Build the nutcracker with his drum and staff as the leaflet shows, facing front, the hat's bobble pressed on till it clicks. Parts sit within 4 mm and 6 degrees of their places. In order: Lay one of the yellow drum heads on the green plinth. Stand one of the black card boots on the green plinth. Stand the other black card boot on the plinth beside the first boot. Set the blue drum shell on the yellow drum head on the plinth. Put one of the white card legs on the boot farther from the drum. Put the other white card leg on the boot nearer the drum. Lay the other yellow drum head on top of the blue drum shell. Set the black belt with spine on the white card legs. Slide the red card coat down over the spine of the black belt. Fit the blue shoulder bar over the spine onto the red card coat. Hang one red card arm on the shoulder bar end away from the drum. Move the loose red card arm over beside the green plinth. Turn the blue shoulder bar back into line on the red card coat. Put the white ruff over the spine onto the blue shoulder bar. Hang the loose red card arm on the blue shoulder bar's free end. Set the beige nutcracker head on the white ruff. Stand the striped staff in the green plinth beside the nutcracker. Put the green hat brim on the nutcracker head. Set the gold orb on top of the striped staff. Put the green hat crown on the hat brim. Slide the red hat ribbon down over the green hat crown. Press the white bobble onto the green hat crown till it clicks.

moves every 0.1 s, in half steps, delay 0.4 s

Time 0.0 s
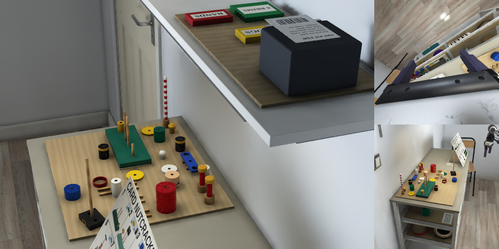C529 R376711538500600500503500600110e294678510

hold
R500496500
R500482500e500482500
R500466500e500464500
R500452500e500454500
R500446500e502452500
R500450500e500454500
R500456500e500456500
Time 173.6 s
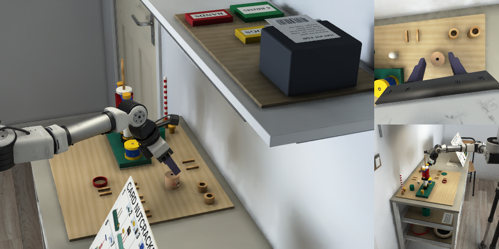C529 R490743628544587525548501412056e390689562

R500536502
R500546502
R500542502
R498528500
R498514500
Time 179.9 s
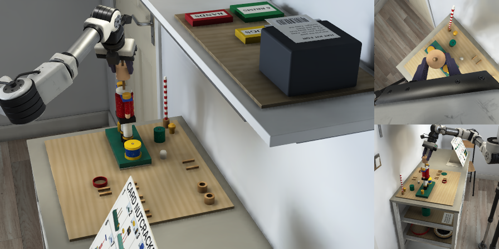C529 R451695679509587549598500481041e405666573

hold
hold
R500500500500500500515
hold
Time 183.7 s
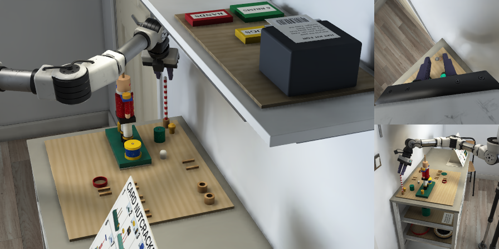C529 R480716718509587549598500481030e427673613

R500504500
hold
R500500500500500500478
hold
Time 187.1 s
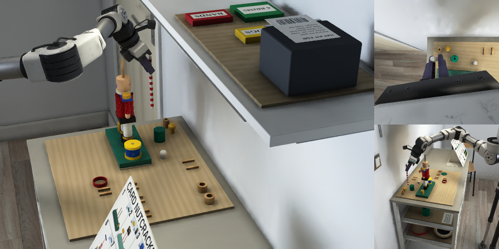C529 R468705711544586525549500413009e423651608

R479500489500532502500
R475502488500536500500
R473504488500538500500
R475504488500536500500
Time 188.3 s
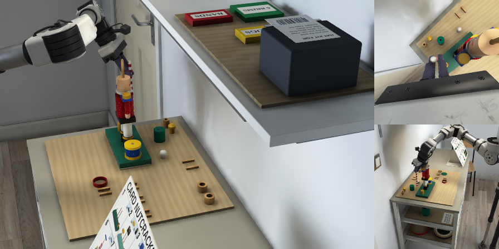C529 R452706703549587492482501402009e423644618

hold
hold
hold
R500506500
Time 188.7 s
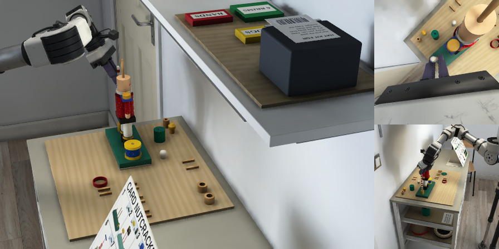C529 R444709700549587491481500402009e423645616

R498512498500500502500
R498516500
R498518500
R500516500
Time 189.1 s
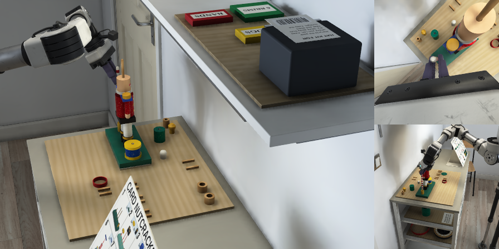C529 R444709700549587491481501402009e423645616

R500510500
R500506500
hold
hold
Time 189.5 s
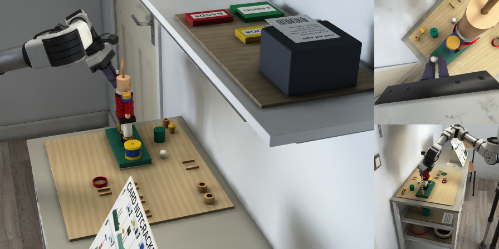C529 R444713700549587491481500402009e424647616

hold
R500512500
R500526500
R500528500
R500522500
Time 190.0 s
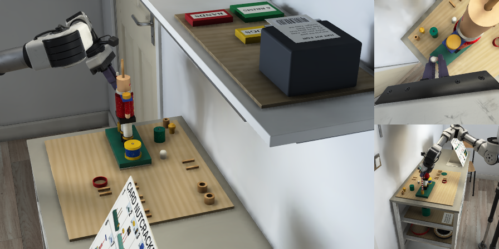C529 R444714700549587491481500402009e424647616

hold
hold
R500500500
hold
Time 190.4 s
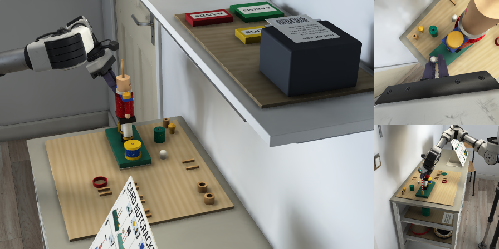C529 R444718700548587491481500402009e425649616

R500500500500500500521
hold
hold
hold
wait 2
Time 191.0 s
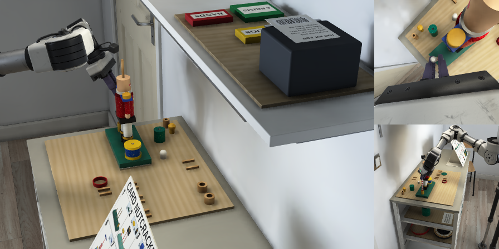C529 R444720700549587491481500402009e425650617

hold
hold
hold
hold
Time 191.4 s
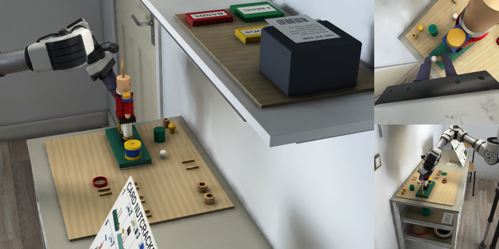C529 R444720700548587491481500402030e425650617

R492492499
R480484499
R462486495
R451494487
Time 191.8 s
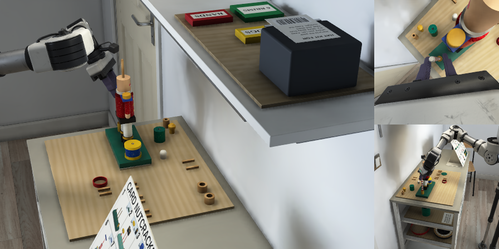C529 R444720700548587491481500402030e425650617

R459506461
R479518432500498500500
R500528410500492500500
R513532401498486502500
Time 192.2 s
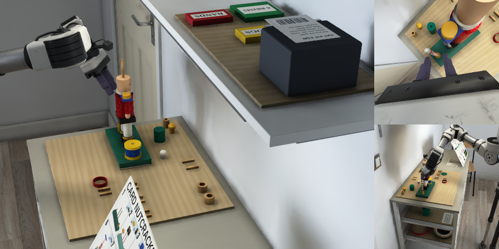C529 R436717698549587491481501402030e424648616

R519532397498484502500
R521534395500484500500
R523534395500484500500
R523534397500482500540
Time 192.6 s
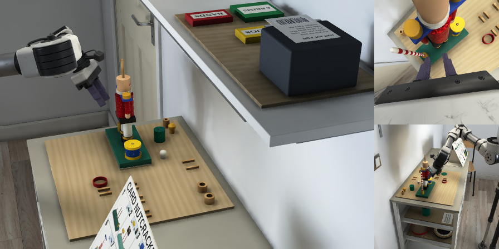C529 R435721683549587493485501401030e420648603

R525536397500484500540
R525536397500484500540e405504421
R525536397500484500540e406498436
R527538398500484500529e410500444
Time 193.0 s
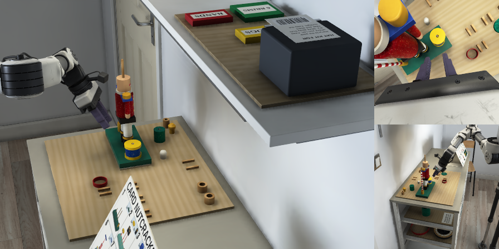C529 R440729661549587499498500400030e406651578

R529538400500484500500e421500459
R527538400500484500500e430496469
R527538400500484498500e441492478
R527536400500484498500
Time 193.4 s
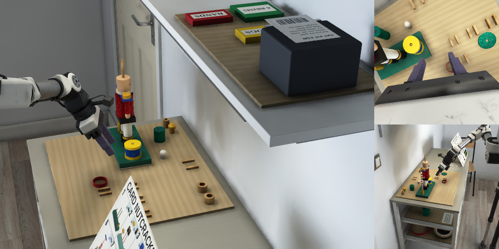C529 R446738636549587506512500401070e381652557

R527536402500484500500
R526534408500486500500e476500492
R521526429498488500500e483516491
R511516455498492500500e488516493
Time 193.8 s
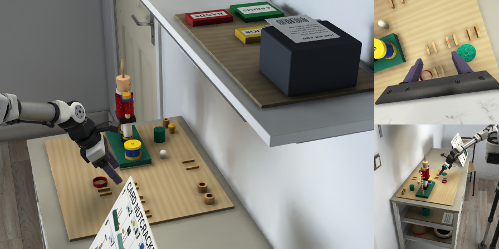C529 R453746615548587513524501403072e368651552

R505508480e496504498
Re498504498
R500500500
hold
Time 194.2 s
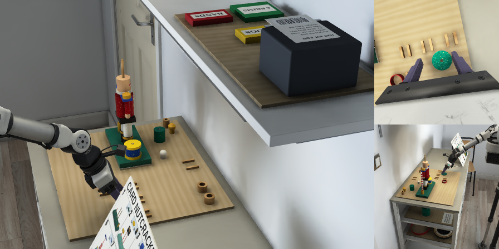C529 R457752599547587517532501405072e364652550

hold
hold
hold
R500512502
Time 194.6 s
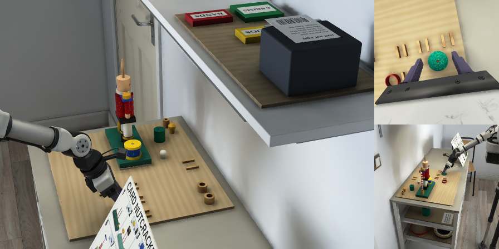C529 R458752599547587516533500405072e364653550

R500524502
R498530502
R498526500
R500516500
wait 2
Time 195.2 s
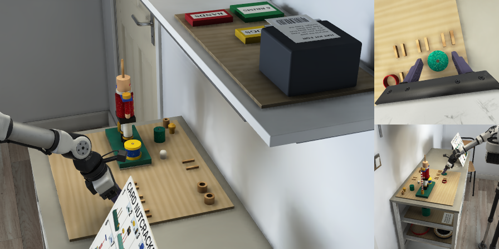C529 R458755599547587516533500405072e364655550

R500500500502500500483
hold
hold
hold
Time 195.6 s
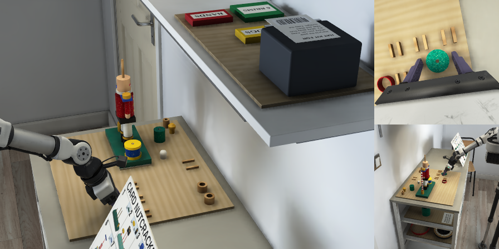C529 R457758599547587517533500405072e365658549

hold
R500502500
hold
hold
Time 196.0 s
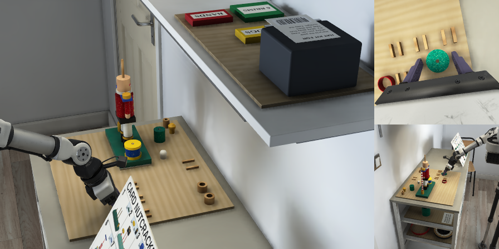C529 R457758599547587517533501405069e365658549

R500488504
R499472512
R498454530500496500500e505460510
R497440548500492500500
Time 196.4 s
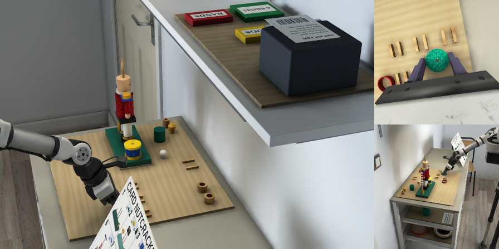C529 R457758599547586517533501405056e364658549

R496430562500488500500
R495424572500486500500e500474506
R493422576500484500500e500486504
R493422574500484500500e500498500
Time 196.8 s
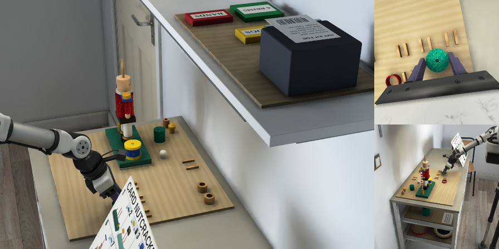C529 R457753602547586518534501406056e365654550

R495422574500484500500e510490507
R495424574500484500500e514496505
R493422574500484500500e520500507
R493422572502484500500e521490511
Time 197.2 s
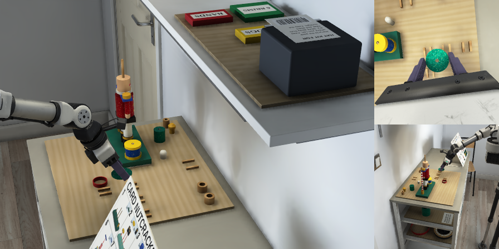C529 R455734618545587522544500410056e365646552

R493422574502484502500e529496512
R493422574500484500500e537506513
R493422572500484500500
R493422572500484500500
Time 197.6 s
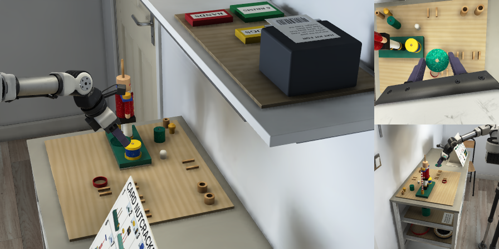C529 R454719632542587526553500415056e368645553

R493422574500484500500e544490525
R493424574502484500500e552506528
R495426570502484500500e548494531
R494430564500486500500e542480535
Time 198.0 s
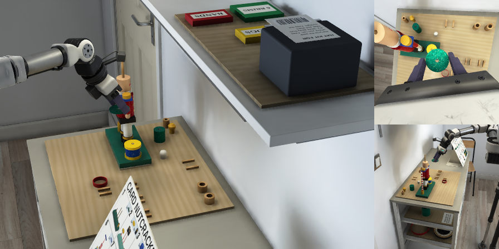C529 R452702648539587531563500422056e375643557

R495446548500490500500e538496529
R498466532500494500500e533516516
R499486514e522518507
R500496504500498500500e508510501
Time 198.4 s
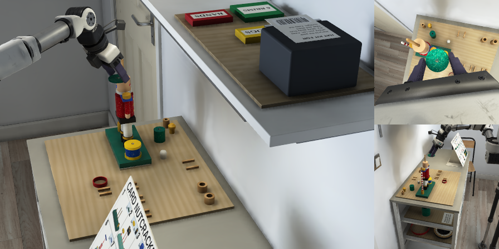C529 R450685663534587536572500431056e385641564

Re500502500
hold
hold
hold
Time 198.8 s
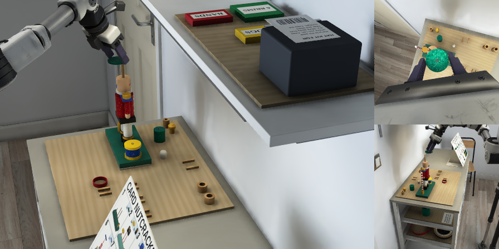C529 R449677671532587537575500434056e392642568

hold
hold
R500502500
hold
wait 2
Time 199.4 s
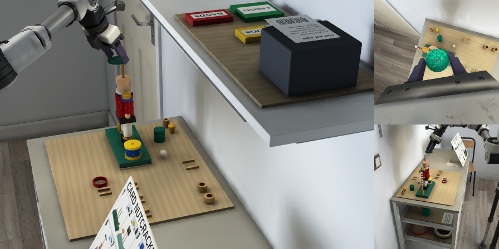C529 R449677671532587538576500435056e392642568

R503500516
R508502533
R511504543
R511504541
R506510526
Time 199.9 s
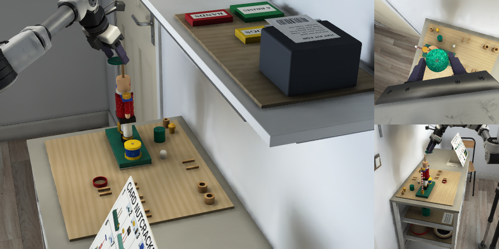C529 R449677671532587538576500435056e393642569

R501514512502500498500
R500516504
R500514500
R500508500
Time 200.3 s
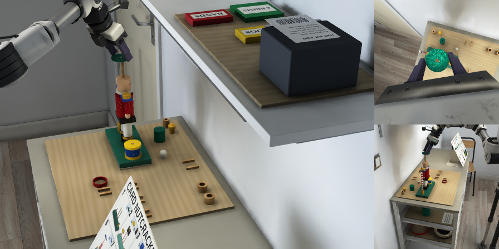C529 R451678678532587537576500435056e398640574

hold
hold
hold
hold
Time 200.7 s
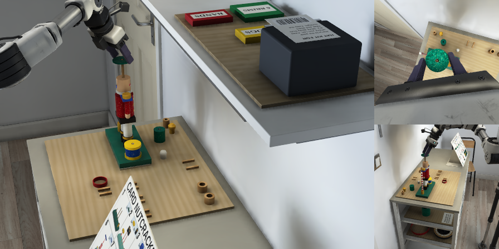C529 R451681680533586538576500435056e399641574

R500514500
R500530500
R500548500
R500558500
R500546500
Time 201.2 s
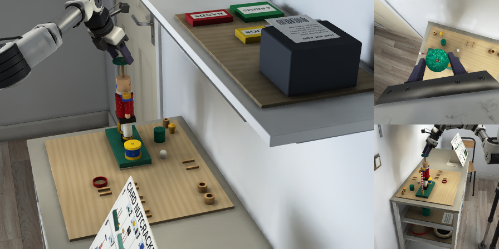C529 R451682680533586538576500435056e399641574

R500528500
R500512500
hold
hold
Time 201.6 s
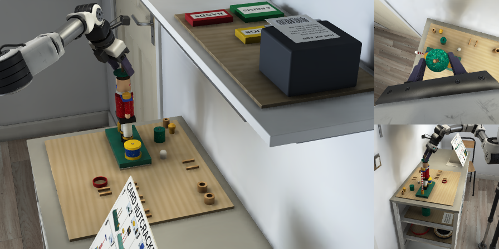C529 R451693680533586538576500435056e400646573

hold
hold
R500500500500500500516
hold
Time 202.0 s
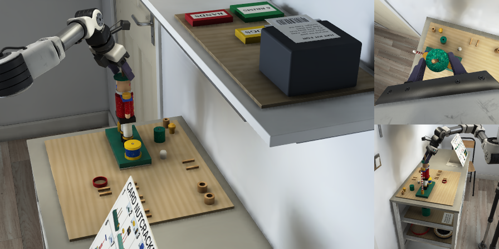C529 R451694680533586539576500435056e400646573

hold
hold
hold
hold
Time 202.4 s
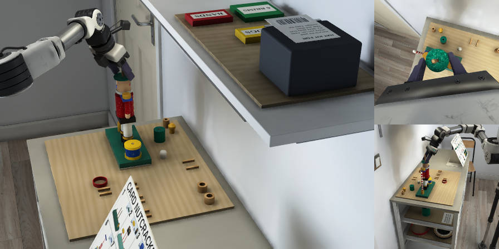C529 R451694680533586539576500435056e400646573

hold
hold
R508490505
R519478513500498500467
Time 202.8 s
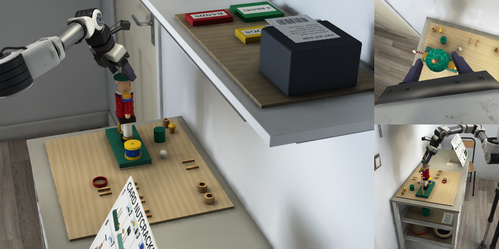C529 R451694680533586539576500435072e400646573

R542470533500490500500
R565470550500480500500
R568480555500476500500
R563492550500476500500
R548498537500482500500
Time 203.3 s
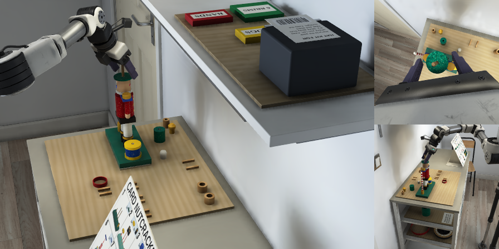C529 R453692681532586539576500435072e401646575

R534504528500486498500
R538524531500482498500
R548548537500474500500
R544576535500470500500
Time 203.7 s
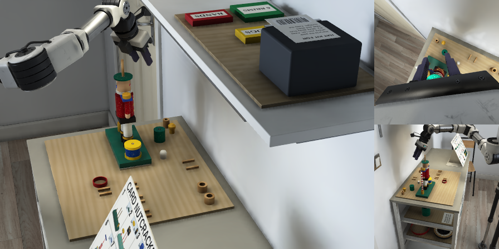C529 R467688693525587543586501449039e412648587

R532596526500468498500
R521606519500466498500
R515610515500466500500
R513612513500466500500
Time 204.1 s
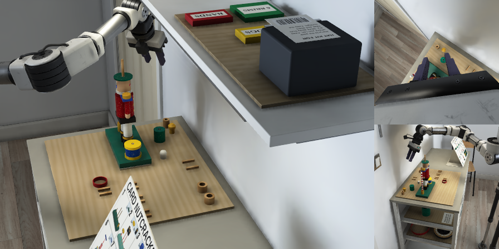C529 R477695701516587547594501465039e421658598

R513610513500466500500
R513606511500474498500
R513598511500484498500
R510576507500492500500
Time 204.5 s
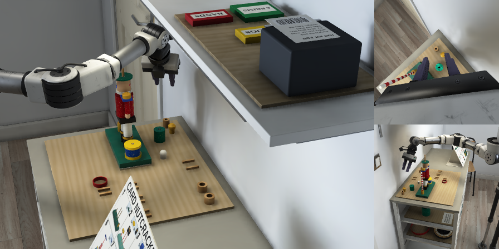C529 R481718705504587549599501490039e424674605

R506550506
R504522502
R502506500
hold
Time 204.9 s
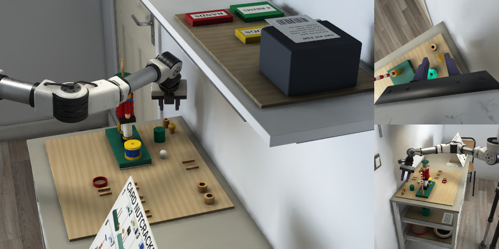C529 R484738707496587550600501506039e426684611

hold
hold
hold
hold
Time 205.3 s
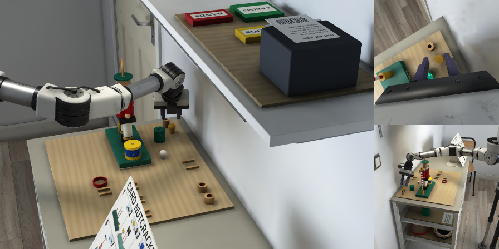C529 R485745708495587550600501508039e426688613

R500498502
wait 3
R500508500
R500520500
R500534500
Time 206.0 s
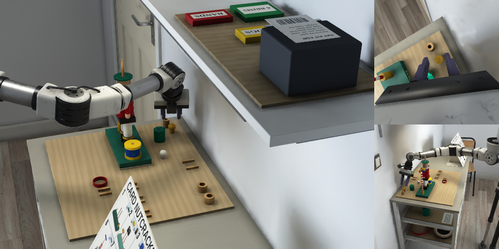C529 R485745708495587550600501507039e426687613

R500542500500500498500
R500536500
R502524500
R502512500
hold
